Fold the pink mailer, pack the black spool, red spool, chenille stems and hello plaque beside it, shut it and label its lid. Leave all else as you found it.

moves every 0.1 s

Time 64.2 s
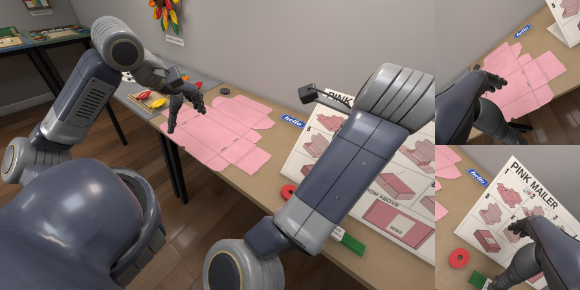C543 R566581325500600500562500578096t515488623i521606624m504606625r487607622l472604602e510582267 L478577355500600500438500422096t515512623i521394624m504394625r487393622l472396602e406575314 E539543

R500499498 L500499498
R500497498 L500497499
R500492499e500493500 L500492499e500493500
R501485499e500485500 L500485498e500486500
R501479498e501480501 L500478498e500480500
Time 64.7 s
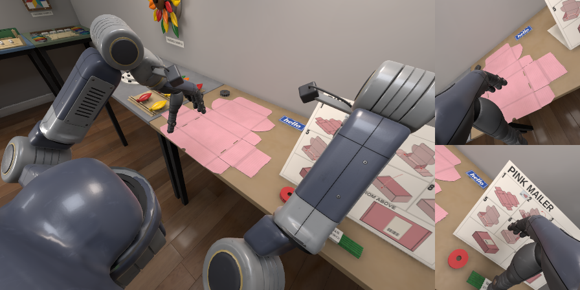C543 R566581325500600500562500578096t515488623i521606624m504606625r487607622l472604602e510583267 L478576355500600500438500422096t515512623i521394624m504394625r487393622l472396602e406576314 E539543

R500474498e501477502 L500473498e501477502
R500477499e501479501 L500477499e501479501
R500480499e500480500 L501480499e500481500
R500480499e500480500 L501480498e500481500
R500479498e500480500 L500480498e500481500
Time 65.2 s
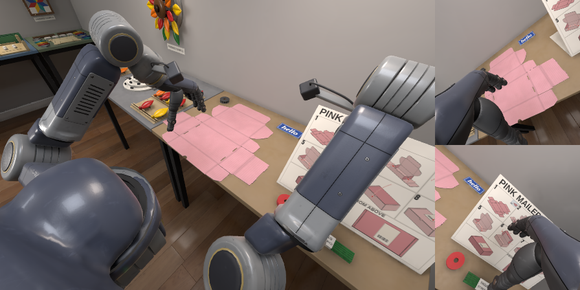C543 R566580325500600500562500578096t515488623i521606624m504606625r487607622l472604602e510582268 L478575355500600500438500422096t515512623i521394624m504394625r487393622l472396602e406575314 E539543

R500480498e500481500 L500480498e500482500
R500481498e500482500 L500481498e500482500
R500483499e500483500 L500482499e500483500
R500483499e500483500 L500482499e500484500
R500483498e500483500 L500482498e500484500
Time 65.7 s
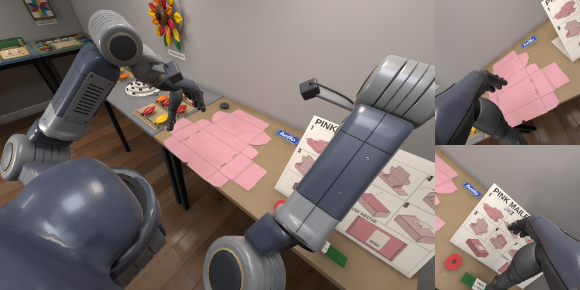C543 R566579325500600500562500578096t515488623i521606624m504606625r487607622l472604602e510582268 L478575355500600500438500422096t515512623i521394624m504394625r487393622l472396602e406574314 E539543

R500483498e500484499 L500483498e500485500
R500488498e499486498 L500488498e499487497
L501494498
R500499499
L500499499
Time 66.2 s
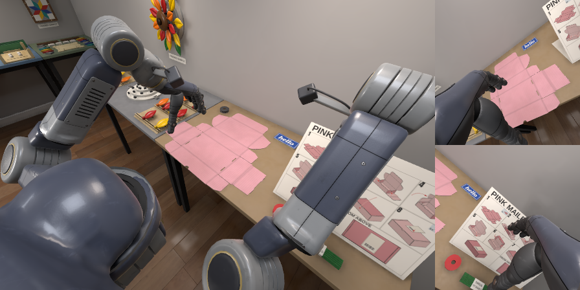C543 R566581325500600500562500578096t515488623i521606624m504606625r487607622l472604602e509582267 L478577355500600500438500422096t515512623i521394624m504394625r487393622l472396602e406575314 E539543

hold
hold
hold
B500503500
B499509499
R500499499 B498516499
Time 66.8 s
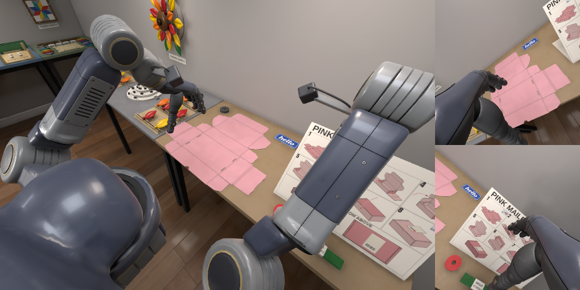C543 R566581325500600500562500578096t515488623i521606624m504606625r487607622l472604602e508582268 L478576355500600500438500422096t515512623i521394624m504394625r487393622l472396602e405575314 E539543

B497522498
B497528498
B496534497
B496539497
B495543497
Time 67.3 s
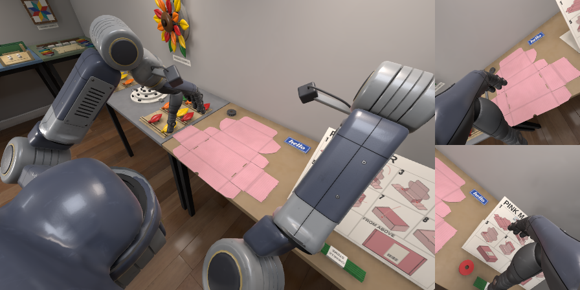C543 R566581325500600500562500578096t515488623i521606624m504606625r487607622l472604602e509582268 L478576356500600500438500422096t515512623i521394624m504394625r487393622l472396602e405575314 E539543

B495547497
B495551496
B494554496
B494557496
B494559495
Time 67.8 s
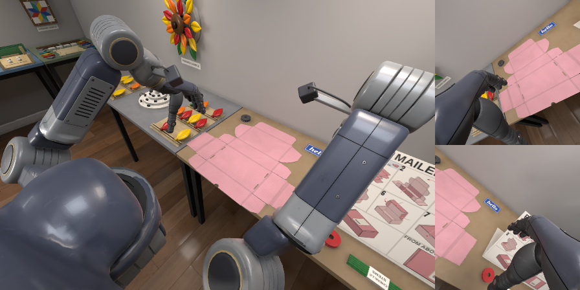C543 R566581325500600500562500578096t515488623i521606624m504606625r487607622l472604602e509582267 L478576355500600500438500422096t515512623i521394624m504394625r487393622l472396602e406575314 E539543

B494560495
B493560495
B493559496
B494558496
B494557496
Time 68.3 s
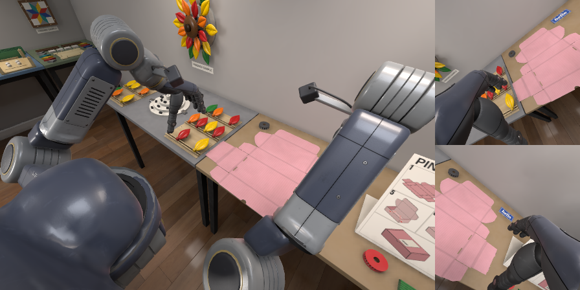C543 R566581325500600500562500578096t515488623i521606624m504606625r487607622l472604602e510582267 L478576355500600500438500422096t515512623i521394624m504394625r487393622l472396602e406574313 E539543

B494555495
B494552496
R500499498 B495549496
B495544497
B496539497
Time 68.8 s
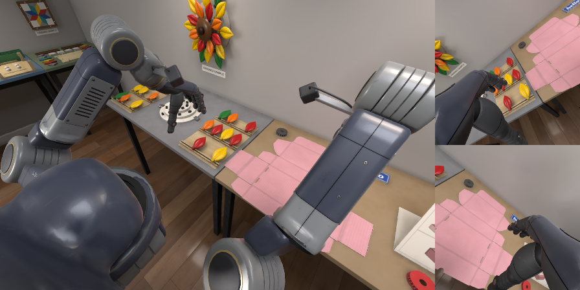C543 R567581325500600500562500578096t515488623i521606624m504606625r487607622l472604602e510582267 L478576355500600500438500422096t515512623i521394624m504394625r487393622l472396602e407574313 E539543

B496534497
B497529497
B497524498
B498517499
B499511500
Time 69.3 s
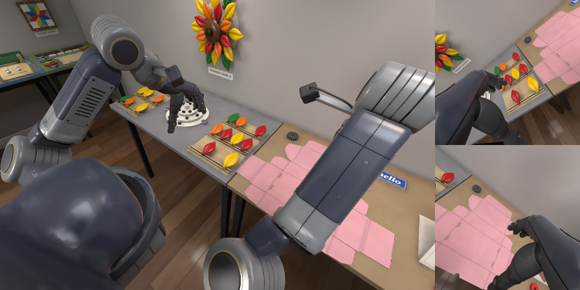C543 R567581325500600500562500578096t515488623i521606624m504606625r487607622l472604602e510582267 L479576355500600500438500422096t515512623i521394624m504394625r487393622l472396602e407574313 E539543

hold
hold
hold
hold
hold
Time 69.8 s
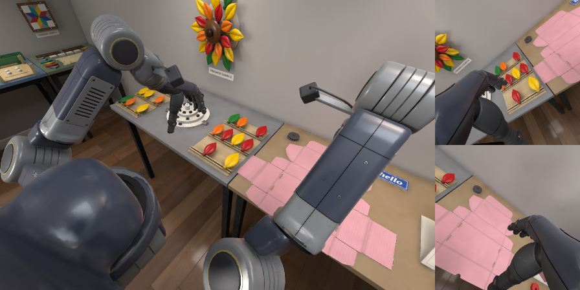C543 R566581325500600500562500578096t515488623i521606624m504606625r487607622l472604602e509582268 L478576355500600500438500422096t515512623i521394624m504394625r487393622l472396602e405574314 E539543

hold
hold
hold
hold
E493501
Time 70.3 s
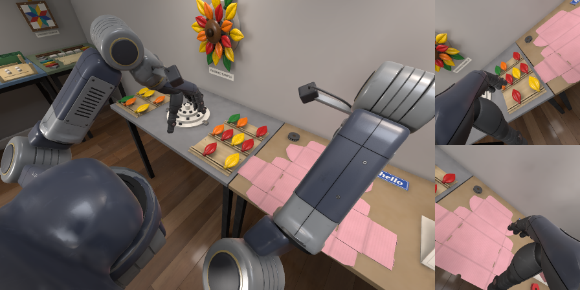C543 R566581325500600500562500578096t515488623i521606624m504606625r487607622l472604602e509582267 L478576355500600500438500422096t515512623i521394624m504394625r487393622l472396602e406574313 E539543

E471506
E439513
E408521
E389525
E387525
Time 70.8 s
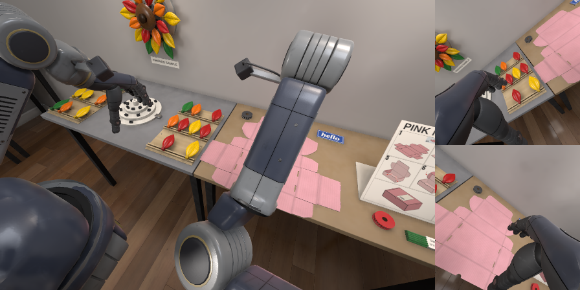C547 R531580342500600500533500595096t515488623i521606624m504606625r487607622l472604602e497581269 L438575341500600500467500406096t515512623i521394624m504394625r487393622l472396602e384573278 E520548

E404521
E437514
hold
hold
hold
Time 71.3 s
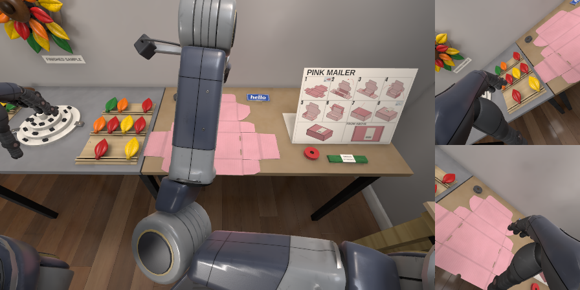C552 R492578347500600500499500600096t515488623i521606624m504606625r487607622l472604602e484579266 L404574315500600500501500400096t515512623i521394624m504394625r487393622l472396602e375572237 E500552

hold
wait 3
R502499499
R504497501502501500500
R508494505503502499500e504505508
R513492508505502498500e507508513
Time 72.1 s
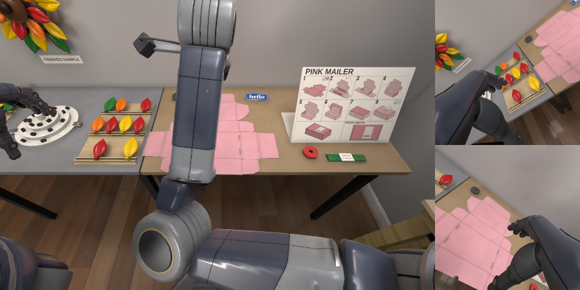C552 R493577348501600502500498600096t515488623i521606624m504606625r487607622l472604602e485580268 L404573314500600500501500400096t515512623i521394624m504394625r487393622l472396602e375572236 E500552

R517490510506502498500e509510515 L501499499
R520488511508503497500e512512518
R522486512509504495500e515515521
R524485513510504494500e519516525
R526484513511503494500e523518526
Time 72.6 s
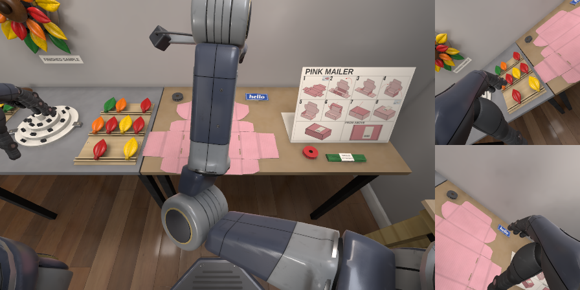C552 R504570356509598517505482598096t515488623i521606624m504606625r487607622l472604602e492587279 L404573314500600500501500400096t515512623i521394624m504394625r487393622l472396602e375572236 E500552

R526485513511503492500e527519526
R525488511511502490500e531521525
R524491509510501489500e535522524
R522495508509500488500e539522522
R520501507507499486500e542522519
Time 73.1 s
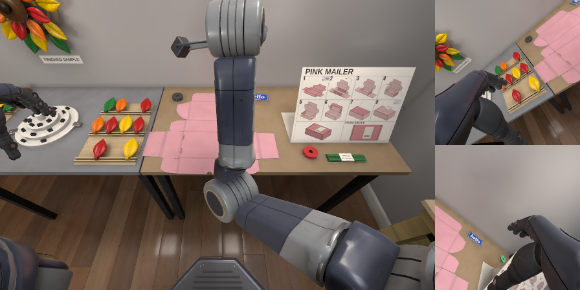C552 R517564363528589536502462593096t515488623i521606624m504606625r487607622l472604602e510598292 L404574314500600500501500400096t515512623i521394624m504394625r487393622l472396602e375572236 E500552

R518508505505498485500e545523516
R516515504503497485500e547522512
R514522502500496485500e548521506
R512530500497495485500e547520501
R511538497495494486500e547520496
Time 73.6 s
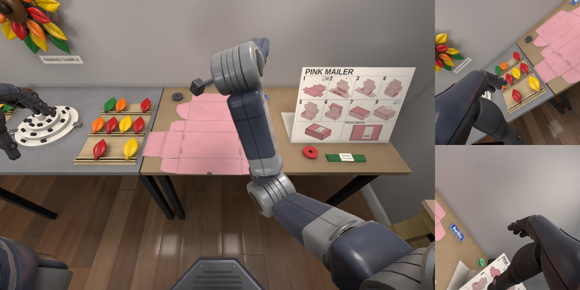C552 R525574366550576541484461591096t515488623i521606624m504606625r487607622l472604602e535610297 L404574314500600500501500400096t515512623i521394624m504394625r487393622l472396602e374572236 E500552

R514545496492494490500e546519492
R521548495489494498500e543517487
R528547494488496508500e538516483
R530542491488498514500e534515481
R527537487489498516500e529513479
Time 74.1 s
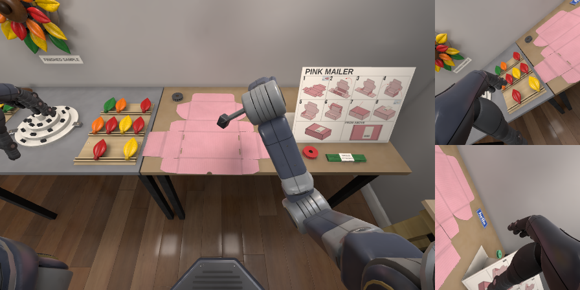C552 R537599363545584531476478595096t515488623i521606624m504606625r487607622l472604602e558620290 L404574314500600500501500400096t515512623i521394624m504394625r487393622l472396602e374572236 E500552

R522532484490498516500e525512478
R518527482491499516500e521511478
R514522481492500515500e517509479
R511518482494500514500e513508479
R508514483495500514500e510507480
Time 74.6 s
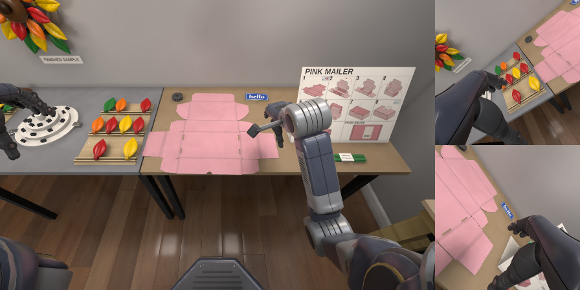C552 R545613354521596518479487597096t515488623i521606624m504606625r487607622l472604602e569626277 L403573314500600500501500400096t515512623i521394624m504394625r487393622l472396602e374572236 E500552

R506510484496500512500e507506483
R505507486497500510500e505505486
R503505489497500509500e504504489
R502503491498500507500e503502492
R502502494499500504500e502502494
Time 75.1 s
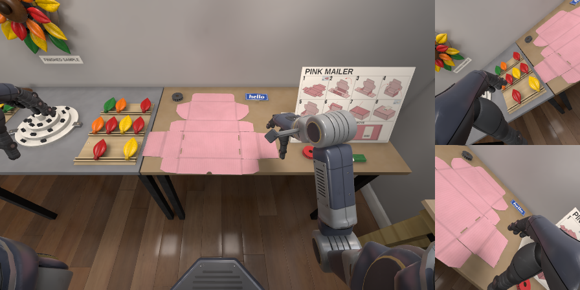C552 R546618347500599511481489598096t515488623i521606624m504606625r487607622l472604602e571629270 L403573314500600500501500400096t515512623i521394624m504394625r487393622l472396602e374572236 E500552

R501501496499500502500
hold
hold
hold
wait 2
R502499499
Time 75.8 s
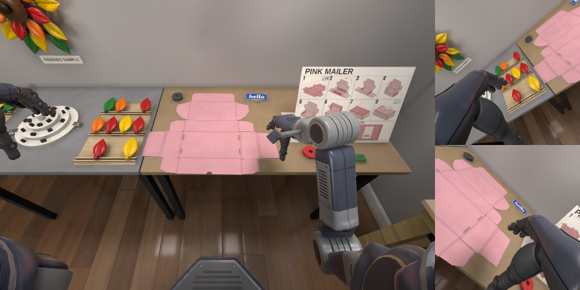C552 R546619346498600510481490598096t515488623i521606624m504606625r487607622l472604602e572629269 L403573314500600500501500400096t515512623i521394624m504394625r487393622l472396602e374572236 E500552

hold
hold
L509507504501501500500
L519516509501502500500
L526523514501502500500
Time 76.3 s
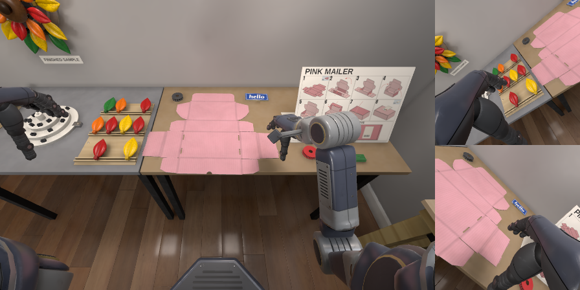C552 R546619346498599510481490598096t515488623i521606624m504606625r487607622l472604602e572629269 L409578318500600501500501400096t515512623i521394624m504394625r487393622l472396602e374574238 E500552

L530526517502503500500
L533528518503504500500
L533528517503503500500e504513518
L533528517502503500500e504511520
L533529518502503500500e506513523
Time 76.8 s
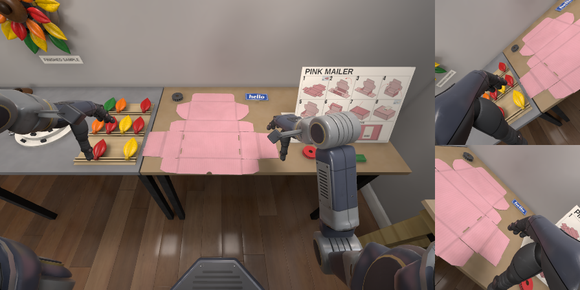C552 R546619346498599510481490598096t515488623i521606624m504606625r487607622l472604602e572629269 L426594328500600504493504400096t515512623i521394624m504394625r487393622l472396602e376581249 E500552

L533529518503503500500e508515523
L533529518503504500500e509515522
L532529518503504499500
L532528517502503499500
L530526516502503500500
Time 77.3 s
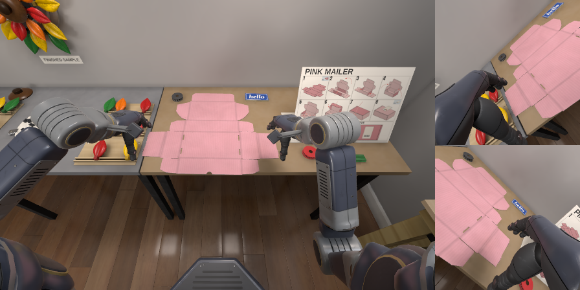C552 R546619346498599510481490598096t515488623i521606624m504606625r487607622l472604602e572629269 L443611339502600508487508401096t515512623i521394624m504394625r487393622l472396602e381590261 E500552

L527524515502503500500
L521519511502502500500
L515513508502501500500e507505511
R500499498 L508506504
hold
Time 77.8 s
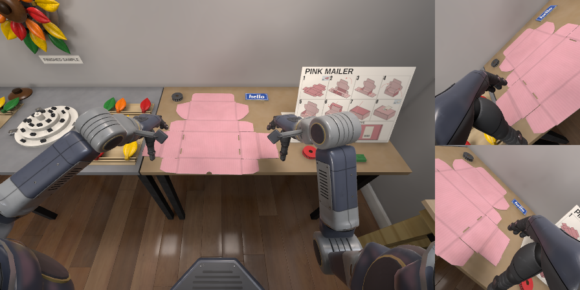C552 R546619346498599510481490598096t515488623i521606624m504606625r487607622l472604602e572629269 L452618344501599510484510402096t515512623i521394624m504394625r487393622l472396602e386594268 E500552

hold
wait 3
L501499498
hold
hold
hold
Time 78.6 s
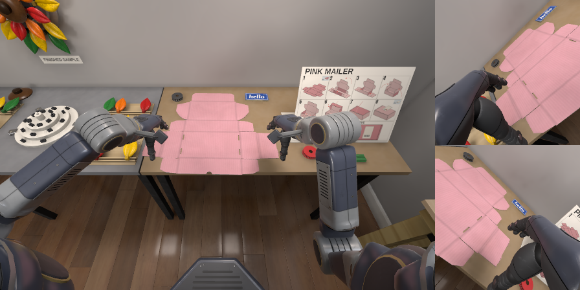C552 R546618346498599510481490598096t515488623i521606624m504606625r487607622l472604602e572629269 L452618344502599510484511402096t515512623i521394624m504394625r487393622l472396602e386594268 E500552

R502504514498501500500 L496503511498500500500
R503509530495501499500 L491507525496499500500
R504513542493502499500 L488510536494497500500
R504516549492502499500 L486511541493497500500e508490525
R504518550492502499500 L485511543493497500500e510488527
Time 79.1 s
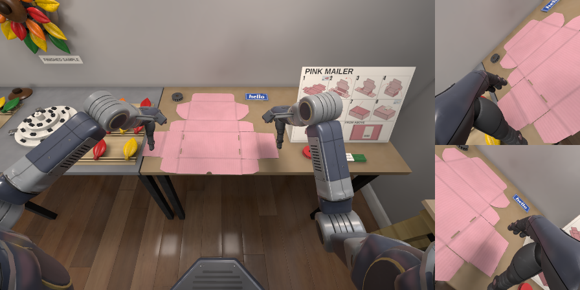C552 R547624362500600499484501599096t515488623i521606624m504606625r487607622l472604602e574622282 L446623358502600501487502401096t515512623i521394624m504394625r487393622l472396602e388591277 E500552

R505521547493502499500 L484512544494497500500e513489528
R504529535495502499500 L485516542494497500500e516493527
R502537523497502499500 L487521538495497500500e518496525
R501535511499501500500 L491529527497498500500e516502517
R501526502 L494534515498499500500
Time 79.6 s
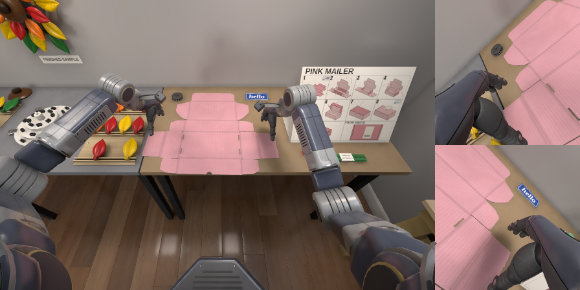C552 R549640379501599489487511598096t515488623i521606624m504606625r487607622l472604602e573616290 L439634379502599490492490401096t515512623i521394624m504394625r487393622l472396602e396588289 E500552

R501514498 L497531505
L499523500
R500500498 L500512499
L501503499
hold
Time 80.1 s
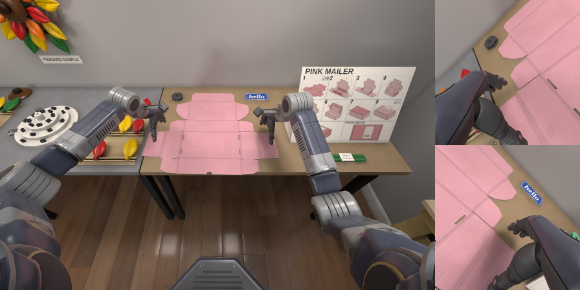C552 R549644379501599490487510599096t515488623i521606624m504606625r487607622l472604602e573618288 L438644381502599489492489401096t515512623i521394624m504394625r487393622l472396602e399592290 E500552

hold
hold
Le507510500
Le513521498
Le517525497
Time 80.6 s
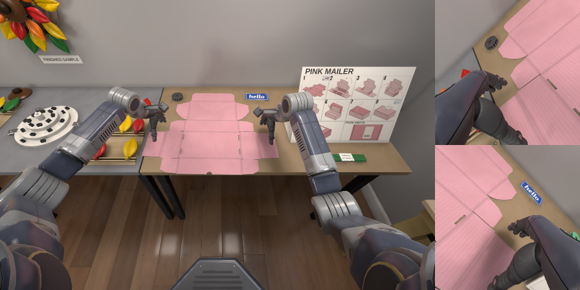C552 R549644379501599490487510599096t515488623i521606624m504606625r487607622l472604602e572618288 L438644381503599489492489401096t515512623i521394624m504394625r487393622l472396602e401597289 E500552

Le519523498
Le520521499
Le521520499
Le521518500
Le522515500
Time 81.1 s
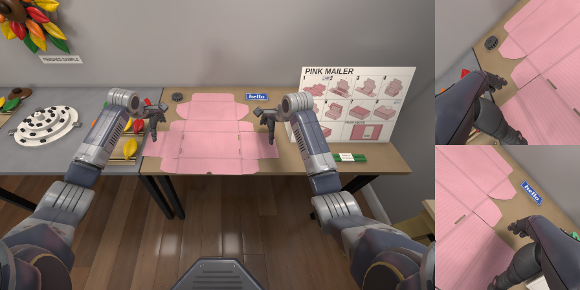C552 R549644379501599490487510599096t515488623i521606624m504606625r487607622l472604602e572618288 L438644381503599489492489401096t515512623i521394624m504394625r487393622l472396602e412609287 E500552

Le523514501
Le523512501
Le522511502
Le517507502
hold
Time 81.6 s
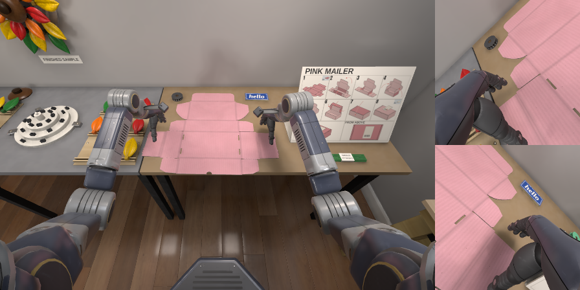C552 R549644379501599490487510599096t515488623i521606624m504606625r487607622l472604602e572618288 L438644381503599489492489401096t515512623i521394624m504394625r487393622l472396602e423615287 E500552

hold
hold
R500509499 L499508499
R500518499 L500517499
R499519498 L500520499
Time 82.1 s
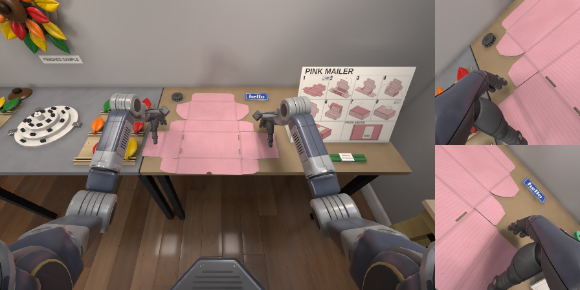C552 R549649379501599490487510599096t515488623i521606624m504606625r487607622l472604602e572619287 L438649381502599489492489401096t515512623i521394624m504394625r487393622l472396602e424617286 E500552

R499515499 L501516499
R500513499 L500512498
R500510498 L500510498
R500508498 L501508498
R500507498 L501507498
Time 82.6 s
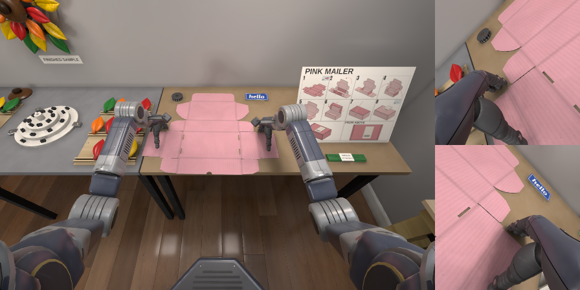C552 R548655379501600491487509599096t515488623i521606624m504606625r487607622l472604602e571621285 L438655381502599490492490401096t515512623i521394624m504394625r487393622l472396602e425618285 E500552

R501506498 L501506498
hold
hold
R500503495 L504502495
R501501490 L507500490
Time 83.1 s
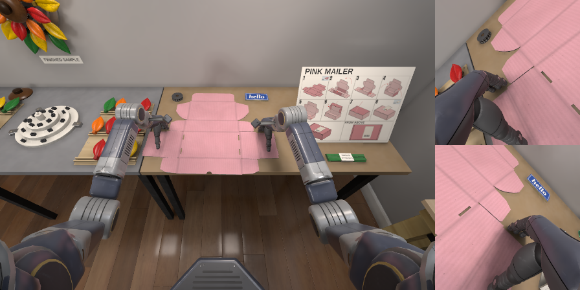C552 R549655378501600492487508599096t515488623i521606624m504609624r487607622l472604602e571621284 L439655380502600491493491401096t515512623i521394624m503392625r487393622l472396602e425619284 E500552

R502500487m500499501 L507500487
R503500486m500496502 L505500484m502502501
R504501481498499500500 L506500479499499500500m501503501
R506501477m500495501 L507500475m501503501
R507501474 L507501473
